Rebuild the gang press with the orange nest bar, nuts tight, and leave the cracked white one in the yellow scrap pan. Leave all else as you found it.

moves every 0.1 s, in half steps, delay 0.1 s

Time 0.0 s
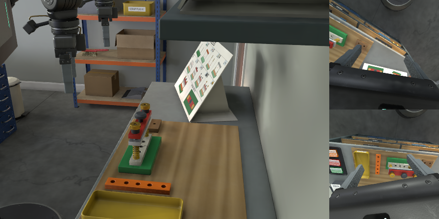C524 R441576460500600500482500598110e387488435 L447573567500600500482500598110e399484611

hold
R499500498 L498500501500496500500
R497500497502502499500 L498502504500488500500
R492504491506506498500 L497508508500466500500
R486508481510510496460 L493514514500438500460
R479520473519516497460 L490524519500418500460
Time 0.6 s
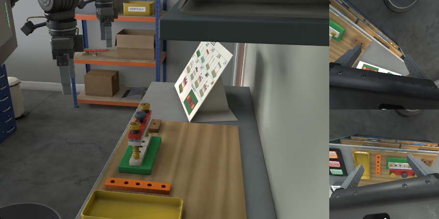C524 R440576458502600504486496599096e383491430 L446575569500600500457500591110e400485614

R474536470526522496460 L491534524500404500460
R473552481531522496462e440586435 L490546525500400500460
R474562501537518497500e444596443 L491554524500398500460
R483568529541514498500e459610451 L490560525500398500500
R494570556541508498500e481604466 L490562525500400500500
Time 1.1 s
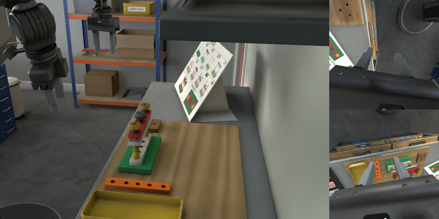C524 R434589455507595531501469595044e371510416 L444586574500600500404500530049e407493623

R502566578540500500500 L490558525500400500500
R508560597538494501500 L491552526500398500500
R512548617537488502500 L491542526500400500500
R514536628533484501500 L491530524500406500500
R515524636530478500500e575652530 L492520518500424500500
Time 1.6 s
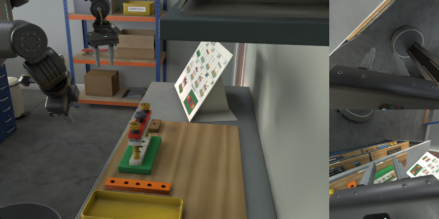C524 R436605484503576564497436576044e377546412 L441600582500600500425500434045e416509634

R514512643526472499500 L495512512500450500500
R509500644519468497500e599602564 L497504505500474500500
R502492642514466495500e602556567
R496484634509464495500e602524570
R489480627502462493500e608498578
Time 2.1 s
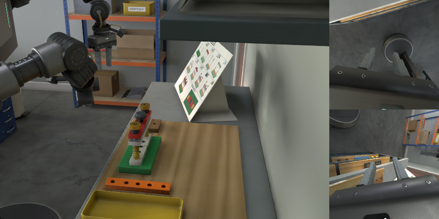C524 R437606518485565575477424561044e398569425 L441602583500600500443500418045e416512636

R486480608495464491500e601472576
R484480594489464488500e596454578
R484482575482464486500e587442581 L500500500
R485484556477466483500e580426582
R495488537472470480500e567416579
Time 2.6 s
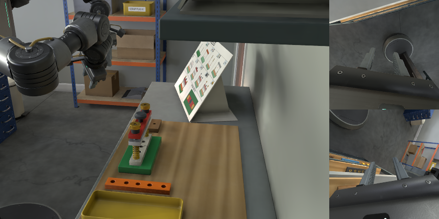C524 R433601544469574560450434556044e425561446 L441602583500600500443500418045e416511636

R506492522466474477500e556408581
R523500514462480475500e550402587
R540506512459488472500e539402599
R556506509458494470500e530406601
R565504504459500469500e518404602
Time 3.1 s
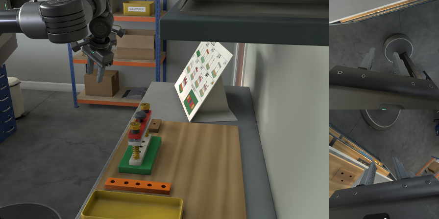C524 R439601549480595525428468561044e439537469 L441602583500600500443500418045e416512636

R562502504465504472500e508418591
R553502506473506478500e502438581
R538500507482504486500e499460559
R521500506492502491500e498476534
R507502502e498488513
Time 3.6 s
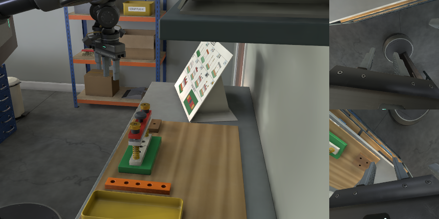C524 R453601551499600501426499568044e442518492 L441602583500600500443500418045e416512636

hold
R499500498500500500500
hold
hold
hold
B500500499
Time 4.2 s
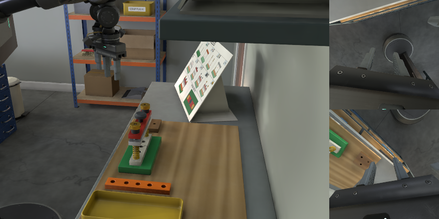C524 R454602551500600500426500568044e441516493 L441602583500600500443500418045e416512636

B500500491
B500500478
B500500462
B500500450
R499500493500502500500 L499500493 B500500439
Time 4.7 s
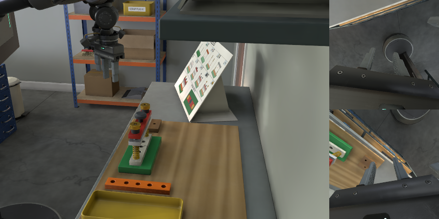C524 R452602541500600500432500573044e433516482 L442602574500600500436500423045e423512626

B500500432
B500500427
B500500427
B500500429
B500500435
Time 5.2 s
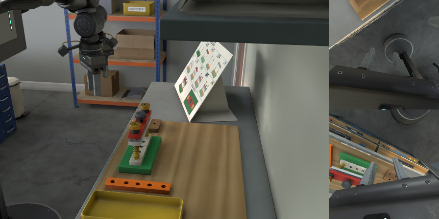C524 R441602507500600500454500589044e408516455 L440602542500600500419500442045e436512597

B500500444
B500500455
B500500469
R501500504 L501500504 B500500484
R502500506 L502500506 B504500495
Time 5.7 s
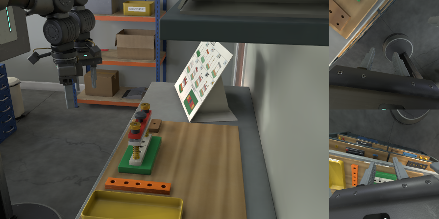C524 R430602487500600500470500595044e391516443 L435602522500600500410500457045e440512580

B514500501
B527500501
B540500500
B550500500
B557500500
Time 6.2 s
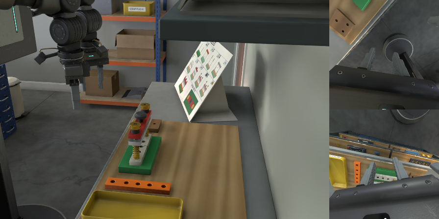C524 R442601483500600500470500595044e407516438 L447601518501600500410500457045e455512575

B559500500
R500498503500498500500 B559500500
B555500500
B549500500
B539500500
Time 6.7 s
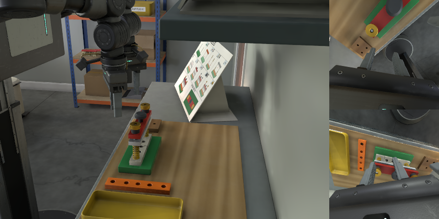C524 R472602473500600500469500595044e435516429 L477602508500600500410500457045e484512565

B526500500
B512500500
R488494505
hold
hold
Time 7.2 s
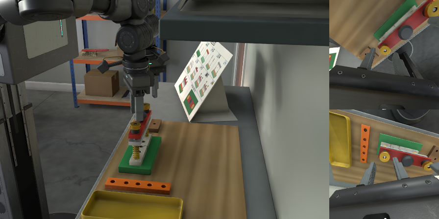C524 R481602470500600500469500595044e442516426 L486602504500600500410500457045e491512562

hold
hold
L503500500
hold
hold
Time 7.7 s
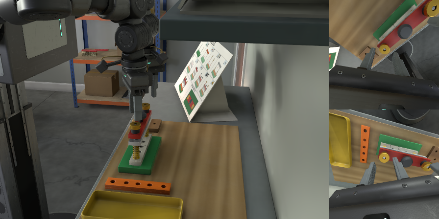C524 R481602470500600500469500595044e442516426 L486602504500600500410500457045e490512562

hold
R502504499 L502504499500500500497
R502510499e501494504 L502510499
R500522500e502494506 L500522500
R498532501e505504506 L500532500
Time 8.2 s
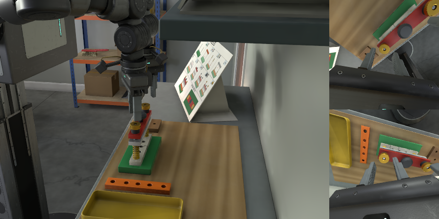C524 R481603470500600500469500595044e442515427 L486603504500600500410500457042e491513562

R498536501e506518500 L500536500
R500532500 L500532500
R502520499 L500522500
hold
R498500501
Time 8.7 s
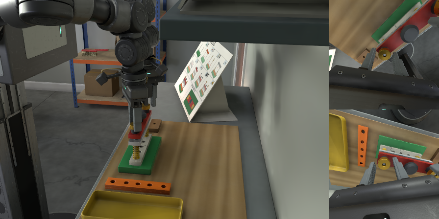C524 R481611470500600500469500595044e443519427 L486611504500600500410500457042e492518561

R498500501500502500460 L498498501500500500460
R500500500500502500460
R502500499500500500460
R500500500500500500466
R500500500
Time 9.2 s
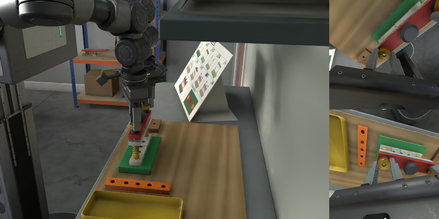C524 R480611470500600500470500595029e443519427 L485611504500600500410500457029e492518561

hold
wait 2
R500500500500450500500 L502500499500450500500
R500500500500400500500 L502500499500400500500e503508500
R500500500500378500500 L502500499500378500500e502506499
R500500500500376500500 L502500499500376500500e500500500
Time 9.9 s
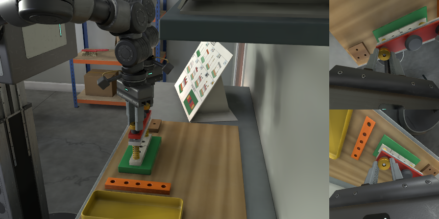C524 R480611470500600500431500573029e443518427 L485610504500600500438500422029e492519561

R500500500500376500500 L503500500500376500500e500500500
R500500500500380500500 L503500500500380500500e499498498
R500500500500380500500 L503500500500380500500e500500500
R500500500500378500500 L503500500500378500500e499498498
R500500500500378500500 L501500502500378500500e500500500
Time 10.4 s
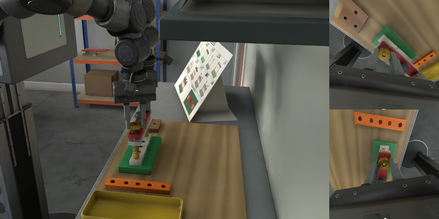C524 R480611470500600500410500457029e443512431 L485610504500600500555500417029e492519561

R500500500500380500500 L501500502500382500500e500498500
R500498500500380500500 L501500502500380500500e501502502
R500498500500382500500 L501500502500380500500e499500498
R500498500500378500500e498494504 L501500502500378500500e500500500
R500498500500380500500 L501500502500380500500
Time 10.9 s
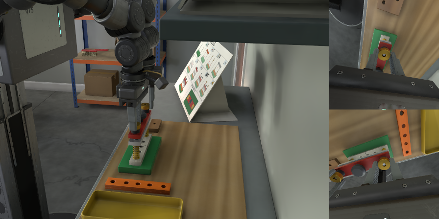C524 R480611470500600500500500400029e443508433 L485610504500600500599500513029e492519561

R500498500500382500500e501498502 L501500502500380500500e503506500
R500498500500396500510e500504497 L501500502500396500510e499498498
R500500500500478500508 L501500502500480500508
R500500500500568500500 L501500502500568500500
R501500502500612500500 L500500500500612500500e489472494
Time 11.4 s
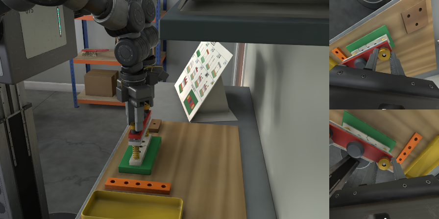C524 R480610470500600500539500408037e442510432 L486610504500600500586500551039e492519561

R501500502500620500500 L497500500500620500500
R500500500500620500500 L497500500500620500500
R499500498500620500500e501518492 L497500500500620500500e485472492
R500500500500620500500 L500498500500622500500
R500498500500622500500 L501498502500622500500
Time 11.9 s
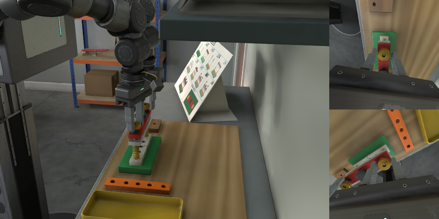C524 R480611470500600500443500418037e443514429 L485611504500600500589500455037e489513560

R500500500500622500500 L500500500500622500500e482474489
R500500500500620500500 L500500500500620500500
R498500501500622500500e502514496 L500500500500620500500
R498500501500620500500e501494504 L500498500500620500500e490486495
R498500501500620500500e500494503 L498500501500620500500
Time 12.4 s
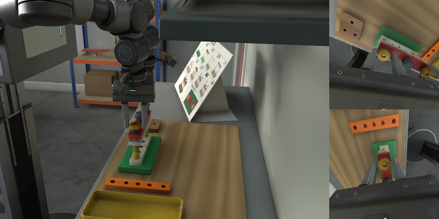C524 R480610470500600500401500517037e443519427 L486611504500600500497500400037e485506557

R501498502500620500500 L500500503498620501500e498498501
R500500500501620502500e500496503 L501500502500620500500e504502505
R500500500501602502488 L502500499500602500488e504504502
R500500500500520500500 L500500500500520500500
R500500500500432500500e500488506 L497500500500432500500
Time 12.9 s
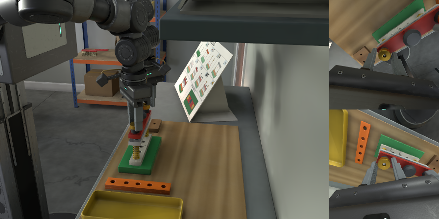C524 R480610470500600500459500591037e443518427 L486610504500600500415500447037e484505557

R500498500500388500500 L500498500499388498500
R500498500500380500500 L501498502499380498500
R500498500500380500500e499476511 L500498500500378500500
R500498500500380500500 L500498500500380500495
R500498500500380500500 L500498500500380500500e512522508
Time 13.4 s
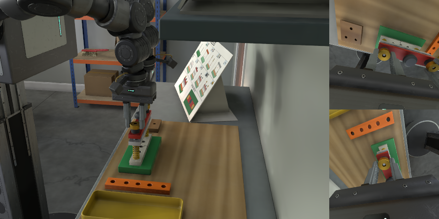C524 R480610470500600500400500501029e443513430 L485610504500600500513500401029e490513560

R500498500500380500500 L500498500500380500500
R500498500500380500500e499476514 L500498500500380500500
R500498500500378500500 L500498500500380500500
R500498500500378500500 L500498500500378500500e505514503
R500498500502380499500e497494503 L500498500500378500500e501502502
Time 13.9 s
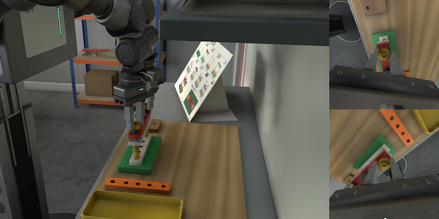C524 R480610470499600500446500416029e443508433 L485610504500600500591500458029e492519561

R500498500502380499500 L500498500500380500500e499498498
R500498500500378500500e500502497 L500498500500378500500e501498502
R500498500500378500500 L500498500500378500500
R500498500502386499500 L501498502500386500500e507516505
R500498500500428500500 L501498502499430498500
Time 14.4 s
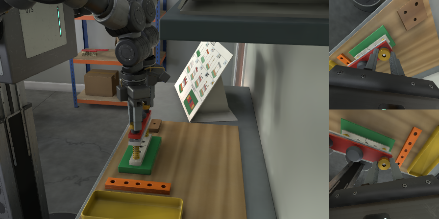C524 R480610470500600500560500420029e443506434 L485610504500600500571500571029e493521561

R500498500500474500500 L501500502500474500500
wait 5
R500496500
hold
hold
L500500500500500500500
hold
hold
hold
L500500500500500500500
hold
hold
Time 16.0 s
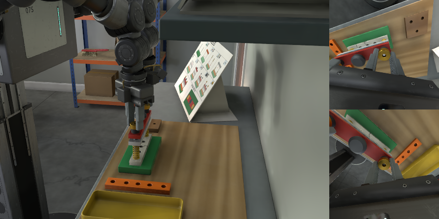C524 R480610470500600500569500427029e442506434 L485610504500600500562500579029e493522561

hold
R501496502500550500510 L500500500499552498510
R501496502500600500508 L500500500499602498508
R501496502500618500500 L500500500500620500500e490470498
R500498500500622500500 L500498500500622500500
R499500498500622500500e499518487 L500498500500620500500
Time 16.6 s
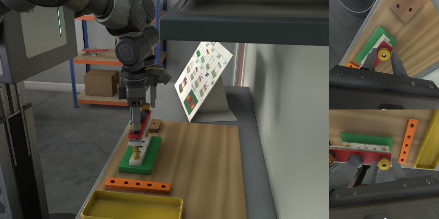C524 R481610470500600500507500400037e443509432 L486610504500600500598500520037e492518561

R499502498500624500500 L500498500500622500500
R500500500500622500500 L500500500500622500500
R498500501500620500500e502516493 L498500501500620500500e485470492
R498500501498620501500 L498500501500620500500
R498500501498620501500 L500498500500622500500
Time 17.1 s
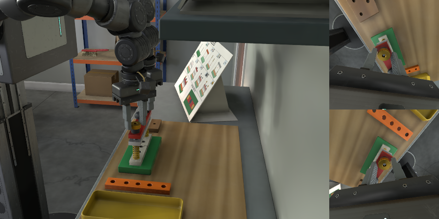C524 R481610470500600500408500461037e443515429 L486610504500600500552500414037e488509559

R500500500500622500500 L500498500500622500500e481472490
R500500500500620500500e499514493 L501500502500618500500
R499502498500620500500e500504497 L500500500500620500500e488484495
R500500500500618500500e500494503 L500498500500620500500
R500498503500620500500 L500498500500620500500e501498502
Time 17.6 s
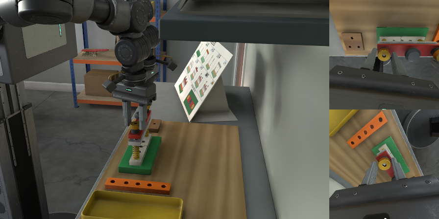C524 R480610469500600500418500557037e443518427 L486610504500600500454500411037e484505557

R498498501500604500488 L500500503500604500488e508508506
R500500500500520500500 L500500500498520501500
R502500499500432500500 L500500500500432500500
R500500500500388500500e499480508 L502500499500388500500
R500500500500380500500 L502500499500378500500
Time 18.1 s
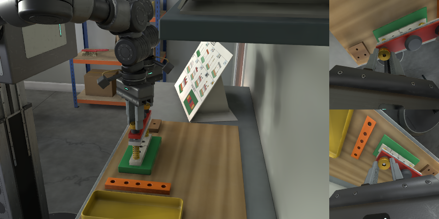C524 R480610470500600500430500572029e443518427 L485610504500600500438500421029e486507558

R500500500500378500500 L503500500500378500495
R500500500500380500495e499480511 L503500500500378500500
R500500500500378500500 L503500500500378500500
R500500500500380500500 L503500500500380500500e510522505
R500500500500378500500 L501500502502378499500
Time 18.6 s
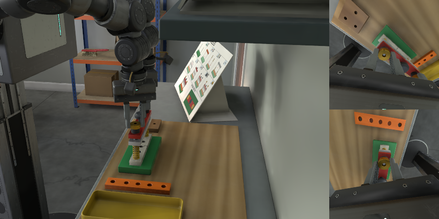C524 R480610470500600500405500468029e443513430 L485610504499600500545500410029e491515561

R500500500500380500500e499476514 L501500502502378499500
R502500499500378500500 L501500502500378500500e504510502
R502500499500378500500 L501500502500380500500e503502503
R502500499500380500500e500490506 L501500502500380500500e500498500
R502500499500380500500e499500498 L501500502500380500500e500502500
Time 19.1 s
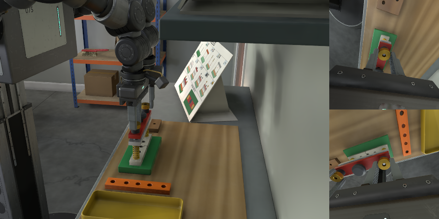C524 R480610470500600500499500400029e443507433 L485610504500600500599500512029e492519561

R500500500500378500500 L501500502500378500500
R500500500500396500510e499504496 L501500502500394500510
R500500500500478500508 L501500502500478500508
R500500500500568500500 L501500502500568500500e493480495
R500500500500612500500 L500500500500612500500
